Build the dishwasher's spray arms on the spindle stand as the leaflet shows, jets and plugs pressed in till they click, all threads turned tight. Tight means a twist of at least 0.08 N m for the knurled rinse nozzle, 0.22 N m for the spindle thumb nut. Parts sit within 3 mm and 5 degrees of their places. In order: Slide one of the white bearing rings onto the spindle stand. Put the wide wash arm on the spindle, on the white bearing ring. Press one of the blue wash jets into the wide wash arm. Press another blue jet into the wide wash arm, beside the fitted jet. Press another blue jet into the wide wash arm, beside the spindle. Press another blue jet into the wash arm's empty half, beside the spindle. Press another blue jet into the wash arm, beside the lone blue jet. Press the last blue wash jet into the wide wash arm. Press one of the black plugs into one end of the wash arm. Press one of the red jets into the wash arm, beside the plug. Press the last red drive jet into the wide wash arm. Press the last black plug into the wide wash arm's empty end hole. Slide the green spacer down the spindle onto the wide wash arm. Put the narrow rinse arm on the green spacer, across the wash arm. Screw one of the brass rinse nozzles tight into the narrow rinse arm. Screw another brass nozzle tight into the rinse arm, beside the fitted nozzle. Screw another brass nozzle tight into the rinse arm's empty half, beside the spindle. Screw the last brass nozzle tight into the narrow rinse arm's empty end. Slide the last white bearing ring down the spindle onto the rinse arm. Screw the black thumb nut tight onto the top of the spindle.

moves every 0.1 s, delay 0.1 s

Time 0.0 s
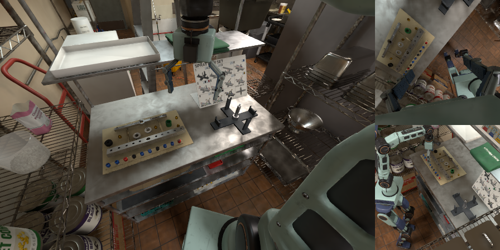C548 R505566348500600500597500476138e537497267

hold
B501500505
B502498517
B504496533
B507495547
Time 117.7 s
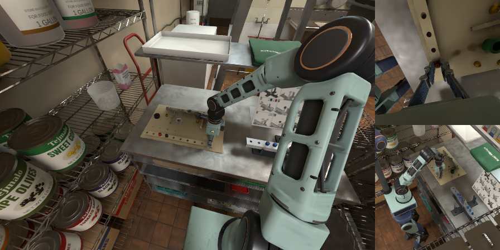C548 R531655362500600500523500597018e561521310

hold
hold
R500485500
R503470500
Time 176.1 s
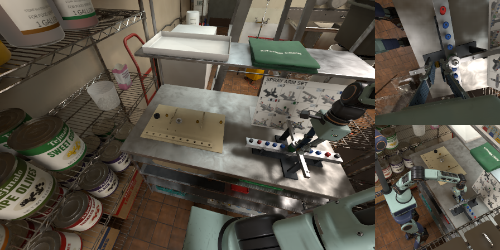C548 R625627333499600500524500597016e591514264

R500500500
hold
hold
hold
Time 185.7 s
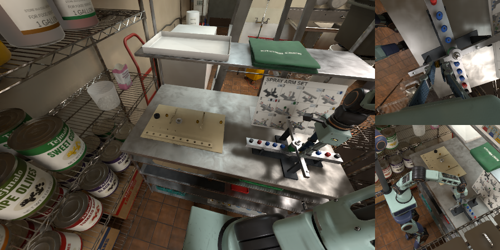C548 R629631332500600500547500588016e592514267

R500500500500552500500
R500500500499551500500
R500500500500551500500
R500500500500551500500
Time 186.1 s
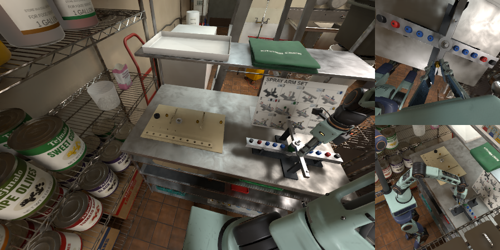C548 R629631332500600500596500529016e587512271

R500500500500552500500
R500500500500551500500e493498508
R500500500500551500500
R500500500500552500500
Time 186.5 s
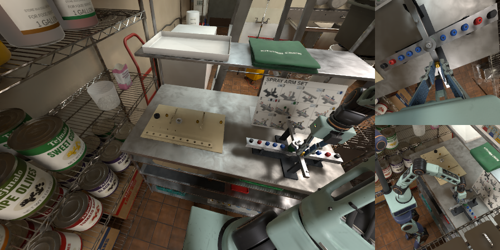C548 R629631332500600500588500453016e583511275

R500500500500551500500
R500500500500551500500
R500500501500552500500
R500500501500551500500
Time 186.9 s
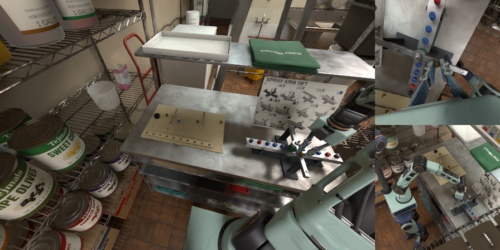C548 R629631332500600500529500404016e579510280

R500500501500551500500
R500500500500551500500e494500506
R500500500500552500500
R500501500500551500500
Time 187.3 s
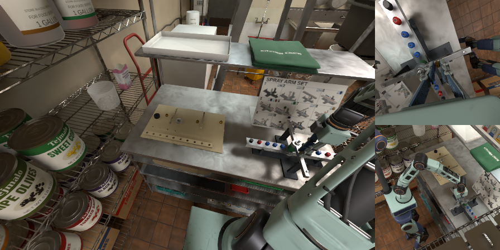C548 R629631332500600500452500412016e576510283

R500501500500551500500
R500501500500552500500
R500501500500551500500
R500501500500551500500
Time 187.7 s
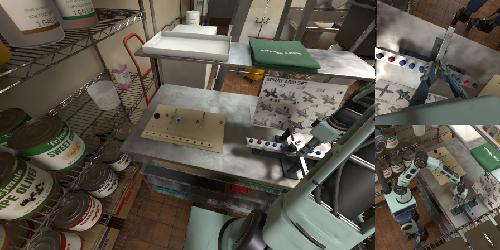C548 R629631332500600500404500472016e572510287

R500501500500548500500
R500501500500529500500
R500501500500509500500
hold
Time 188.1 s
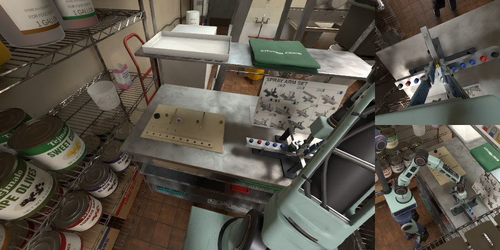C548 R629631332500600500406500535016e569511291

hold
R500500500499500500510
R500500500499500500509
hold
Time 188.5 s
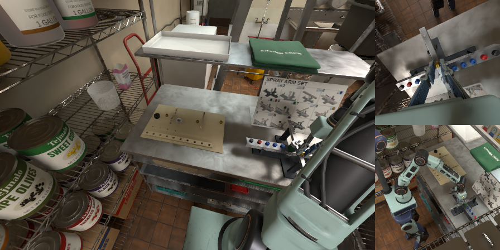C548 R629631332500600500407500536020e569511291

hold
R500500500500488500500e505499494
R500500501500466500500
R501500500500452500500
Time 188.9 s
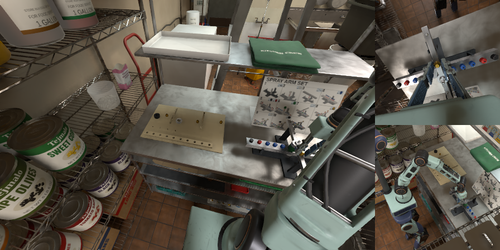C548 R629631332500600499403500523025e570511290

R500500500501448500500
R500500499501447500500
R501500499500447500500
R501500500500446500500
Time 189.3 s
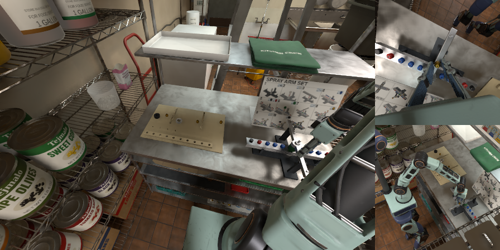C548 R629631332500600500415500447025e573510286

R500500501500446500500
R500500500500447500500
R500500500500447500500e509500489
R500500500500448500500
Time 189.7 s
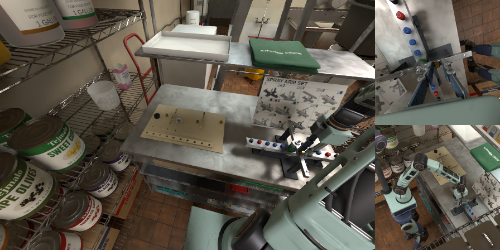C548 R629631332500600500481500402025e576510283

R500500500500448500500
R499500500500448500500
R500500500500447500500
R500500500500447500500
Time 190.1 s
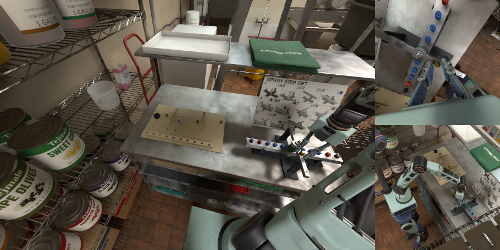C548 R629631332500600500558500419025e580510278

R500500500500448500500e511503489
R500500500500447500500
R500500499500448500500
R500500500500448500500
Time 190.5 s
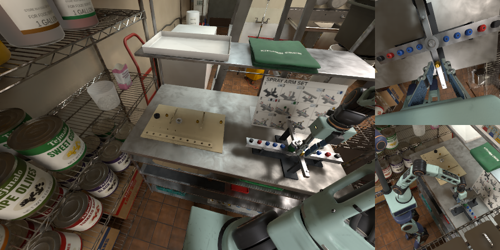C548 R629631332500600500599500485025e584511274

R500500500500447500500
R500500500500447500500e513505489
R500500500500447500500
R500501500500447500500
